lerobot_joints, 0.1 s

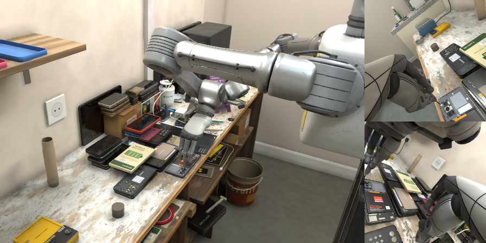R joints 44 65 -65 121 -157 26 -129, 529 -111 87, 29 30 -91, 64 64 42, 12, tips 16 31 122, 18 71 124, 7 47 80, -11 44 71. L joints 93 19 -109 94 -90 98 2, 464 81 81, 4 12 -99, 0 -99 -12, 0, tips 17 -43 133, 26 -59 136, 6 -60 136, -11 -72 132. Torso joints 713. Camera 80 967 710, 37 -81 -46, -90 -44 5
{"right_j1.pos": 44.3, "right_j2.pos": 64.8, "right_j3.pos": -64.8, "right_j4.pos": 121.2, "right_j5.pos": -157.1, "right_j6.pos": 25.9, "right_j7.pos": -129.3, "right_grip.pos": 12, "right_thumb_x.pos": 16.4, "right_thumb_y.pos": 30.8, "right_thumb_z.pos": 122.3, "right_index_x.pos": 18.2, "right_index_y.pos": 70.9, "right_index_z.pos": 123.7, "right_middle_x.pos": 7.0, "right_middle_y.pos": 46.9, "right_middle_z.pos": 80.0, "right_ring_x.pos": -11.0, "right_ring_y.pos": 43.8, "right_ring_z.pos": 71.1, "left_j1.pos": 92.6, "left_j2.pos": 19.4, "left_j3.pos": -108.8, "left_j4.pos": 94.1, "left_j5.pos": -90.1, "left_j6.pos": 98.1, "left_j7.pos": 2.3, "left_grip.pos": 0, "left_thumb_x.pos": 17.4, "left_thumb_y.pos": -43.1, "left_thumb_z.pos": 133.3, "left_index_x.pos": 26.3, "left_index_y.pos": -59.1, "left_index_z.pos": 135.7, "left_middle_x.pos": 6.5, "left_middle_y.pos": -60.1, "left_middle_z.pos": 135.6, "left_ring_x.pos": -11.2, "left_ring_y.pos": -72.4, "left_ring_z.pos": 131.6, "t1.pos": 713.1}

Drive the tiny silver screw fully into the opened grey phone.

{"right_j1.pos": 44.4, "right_j2.pos": 64.7, "right_j3.pos": -64.8, "right_j4.pos": 121.2, "right_j5.pos": -157.1, "right_j6.pos": 25.9, "right_j7.pos": -129.3, "right_grip.pos": 11, "right_thumb_x.pos": 16.7, "right_thumb_y.pos": 30.7, "right_thumb_z.pos": 122.3, "right_index_x.pos": 18.3, "right_index_y.pos": 70.1, "right_index_z.pos": 123.7, "right_middle_x.pos": 7.0, "right_middle_y.pos": 47.2, "right_middle_z.pos": 79.8, "right_ring_x.pos": -10.3, "right_ring_y.pos": 43.9, "right_ring_z.pos": 70.7, "left_j1.pos": 92.1, "left_j2.pos": 19.8, "left_j3.pos": -108.0, "left_j4.pos": 92.3, "left_j5.pos": -87.6, "left_j6.pos": 98.9, "left_j7.pos": 4.5, "left_grip.pos": 0, "left_thumb_x.pos": 20.0, "left_thumb_y.pos": -55.7, "left_thumb_z.pos": 128.8, "left_index_x.pos": 23.3, "left_index_y.pos": -47.9, "left_index_z.pos": 131.3, "left_middle_x.pos": 6.5, "left_middle_y.pos": -57.3, "left_middle_z.pos": 134.1, "left_ring_x.pos": -11.2, "left_ring_y.pos": -72.1, "left_ring_z.pos": 131.4, "t1.pos": 713.1}
